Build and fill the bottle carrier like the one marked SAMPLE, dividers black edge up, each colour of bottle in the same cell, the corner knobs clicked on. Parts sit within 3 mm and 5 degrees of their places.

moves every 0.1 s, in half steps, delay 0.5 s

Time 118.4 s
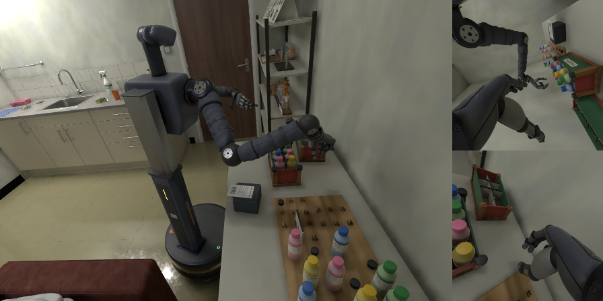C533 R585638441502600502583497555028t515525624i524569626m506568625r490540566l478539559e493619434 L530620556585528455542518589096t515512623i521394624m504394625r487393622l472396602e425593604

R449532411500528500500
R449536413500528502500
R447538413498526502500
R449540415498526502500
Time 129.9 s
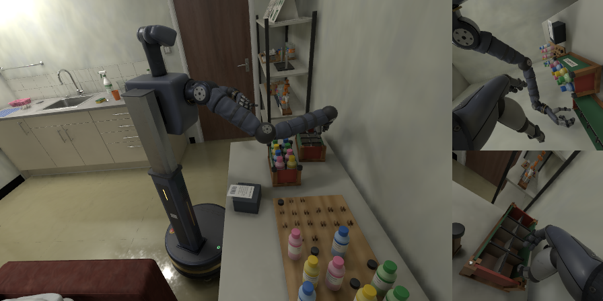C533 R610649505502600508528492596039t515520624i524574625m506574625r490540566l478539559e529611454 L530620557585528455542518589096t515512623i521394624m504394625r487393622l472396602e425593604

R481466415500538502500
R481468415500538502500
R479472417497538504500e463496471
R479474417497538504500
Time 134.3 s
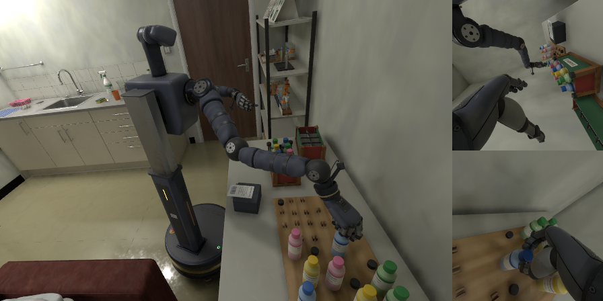C533 R577654361500600500559500419024t515527625i524567625m506566625r490540566l478539559e500610430 L530620556585528455542518589096t515512623i521394624m504394625r487393622l472396602e425593604

Rt501510498i499497499m500495498
Rt500510498i499495499m500494498r500500497
Rt500511497i499495498m500493497r500500497l501500498
Rt500513496i499494498m500492497l500500498
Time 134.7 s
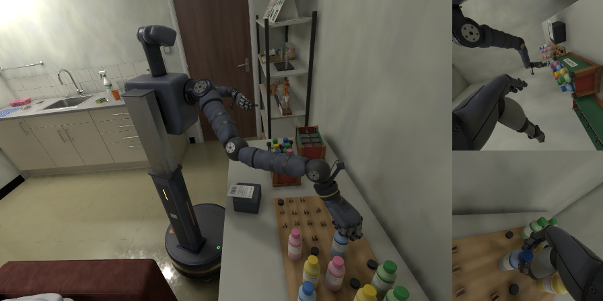C533 R578654361500600500559500419024t515526624i524565625m506566625r490540566l478539559e500610430 L530620556585528455542518589096t515512623i521394624m504394625r487393622l472396602e425593604

R500496502r500500497l500500498
R501476516r500500497l500500498
R506456534498498498500t500514496l500501498
R513448561498496498500t500516496i499493499m499491497r500501497l500501498
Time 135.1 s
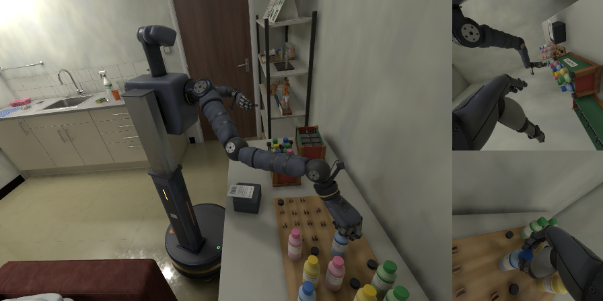C533 R577654361500600500559500419021t516529624i523565625m506565625r490540563l479539556e500610430 L530620556585528455542518589096t515512623i521394624m504394625r487393622l472396602e425593604

R519450585500494500500t500517495i499493498m499490496l500501498
R521456595502492502500t501518495i499492498
R523464598502490500500r499501499l500501499
R522472600502490500500
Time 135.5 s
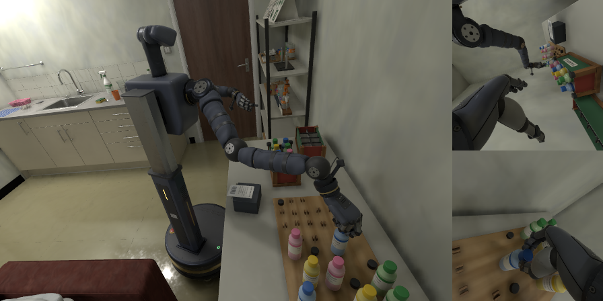C533 R578650365500600500559500419021t516529624i523565625m507565625r490540559l479540553e498611430 L530620556585528455542518589096t515512623i521394624m504394625r487393622l472396602e425593604

R522474602502488500500r500502499
R524474602500486500500
R524476602500484500500
R524476602502484500500e515502509
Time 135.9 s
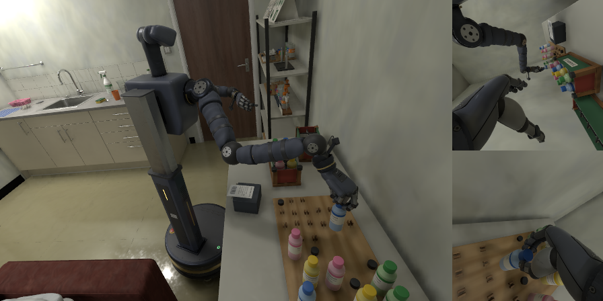C533 R583640384501600499564499423020t515529624i524564625m506565625r490541557l478541551e495616432 L530620557585528455542518589096t515512623i521394624m504394625r487393622l472396602e425593604

R524478602502482500500
R522480602502482500500
R522482602502480500500
R524482602500478500500
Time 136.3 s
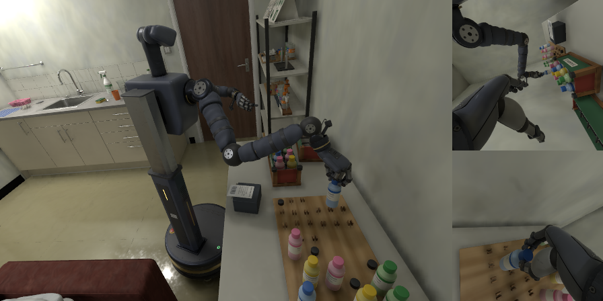C533 R587636404501600499570499428020t515529624i524564625m506565625r490542556l478542551e496619435 L530620556585528455542518589096t515512623i521394624m504394625r487393622l472396602e425593604

R524482602500478500500
R522482602500476500500e533490510
R522484602502474500500e535486509
R522484602502472500500
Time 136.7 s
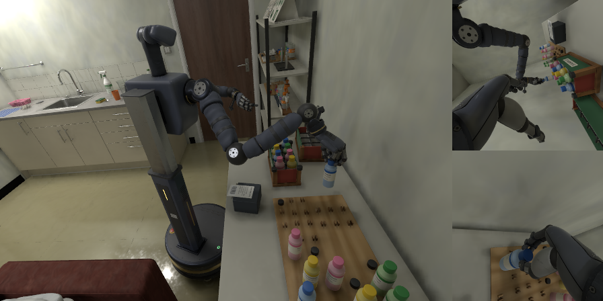C533 R593631429501600500580500440020t515529624i524564625m506565625r490543556l478542551e501620438 L530620556585528455542518589096t515512623i521394624m504394625r487393622l472396602e425593604

R521482604500472500500t500517495r499501500
R521482604500470500500
R524484602502470500500
R524486600502468500500e543476518
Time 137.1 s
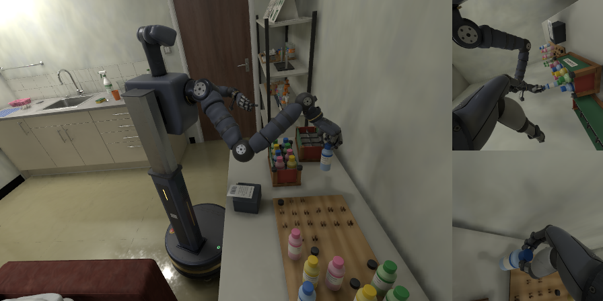C533 R598628452500600500590499456020t515529624i524564625m506565625r490543556l478542551e508618441 L530620556585528455542518589096t515512623i521394624m504394625r487393622l472396602e425593604

R522486602500466500500e543472518
R522486602500466500500e543472522
R522488602502464500500e544470524
R522492600502464500500e542468524
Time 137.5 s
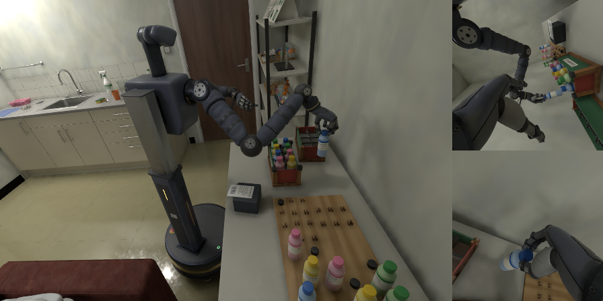C533 R602625472500600499597500474020t515529624i524564625m506565625r490543556l478542551e515616444 L530620557585528455542518589096t515512623i521394624m504394625r487393622l472396602e425593604

R521494595500464498500e540464524
R521496593502464498500
R520502591502464500500
R520510589502462500500
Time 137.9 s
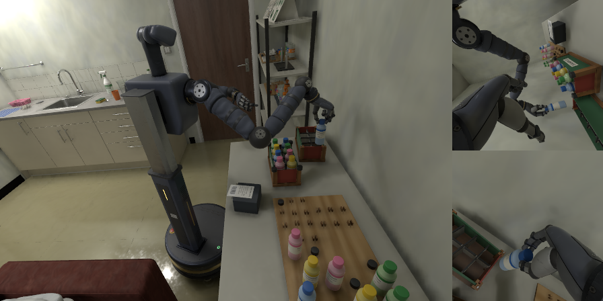C533 R607623494500600499600500500020t515529624i524564625m506565625r490543556l478542551e525611449 L530620556585528455542518589096t515512623i521394624m504394625r487393622l472396602e425593604

R517518583502464498500
R512524557502476498500
R507526530502488498500
R504520513502494498500e504492501
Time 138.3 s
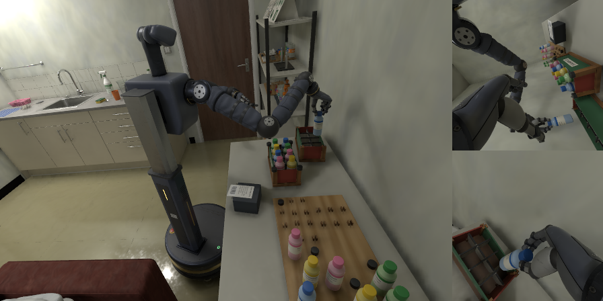C533 R612622518499600499595501530020t515529624i524564625m506565625r490543556l478542551e537600456 L530620556585528455542518589096t515512623i521394624m504394625r487393622l472396602e425593604

R501512506502496500500
R499506506500496500500
R501504506
hold
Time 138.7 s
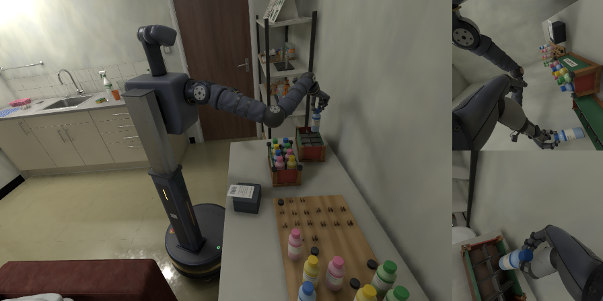C533 R615628531500600499588501548020t515529624i524564625m506565625r490543556l478542551e542594460 L530620557585528455542518589096t515512623i521394624m504394625r487393622l472396602e425593604

hold
hold
R494502499
R492508499
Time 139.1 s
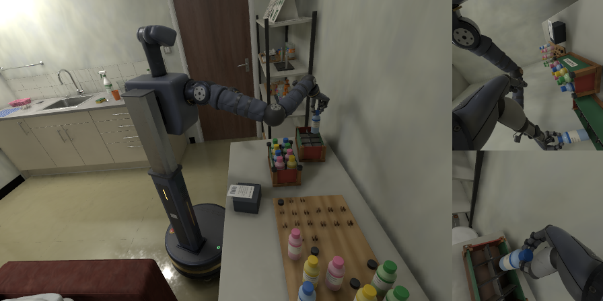C533 R616630533500600499586501550020t515529624i524564625m506565625r490543556l478542551e542592460 L530620556585528455542518589096t515512623i521394624m504394625r487393622l472396602e425593604

R494520499
R498534500
R498552500
R498564500
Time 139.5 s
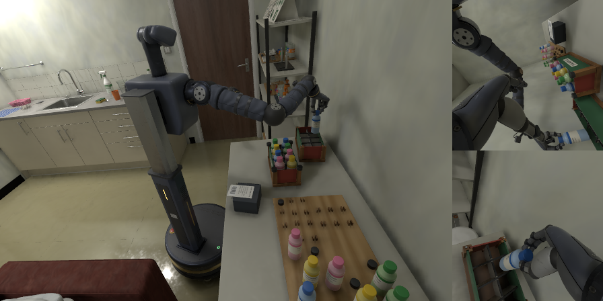C533 R616630533500600499587500550020t515529624i524564625m506565625r490543556l478542551e542592461 L530620556585528455542518589096t515512623i521394624m504394625r487393622l472396602e425593604

R500564500
R500556500
R498538502
R498522500
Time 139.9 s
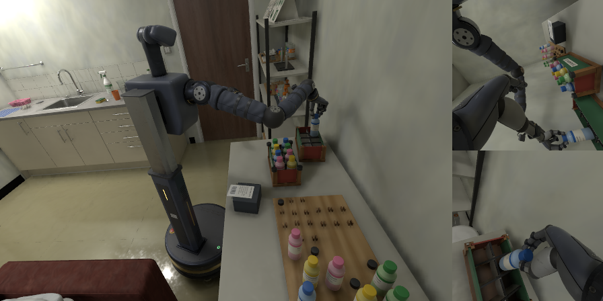C533 R615636532500600499586500550020t515529624i524564625m506565625r490543556l478542551e541595460 L530620557585528455542518589096t515512623i521394624m504394625r487393622l472396602e425593604

R498508500
hold
hold
hold
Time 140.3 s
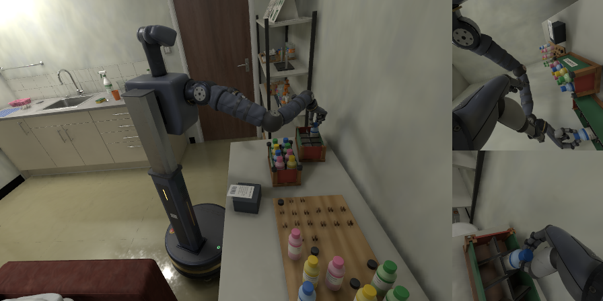C533 R615651532500600499587501550020t515529624i524564625m506565625r490543556l478542551e540600461 L530620556585528455542518589096t515512623i521394624m504394625r487393622l472396602e425593604

R500500500t500508498i500496499m500495498
Rt501500500i500499500m500499500
Rt500499500i500502500m500502500
Rt500498500i500503500m500503500
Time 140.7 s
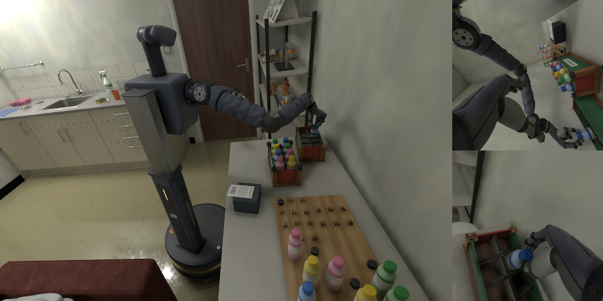C533 R615652532500600500587500550020t515529624i524564625m506565625r490543556l478542551e539601461 L530620557585528455542518589096t515512623i521394624m504394625r487393622l472396602e425593604

Rt500497500i500504500m500504500
Rt500492500i500508500m500508500r500499502l500499501
Rr500498506l500499503
Rt500495500r500499504
Rr500497504l501498506
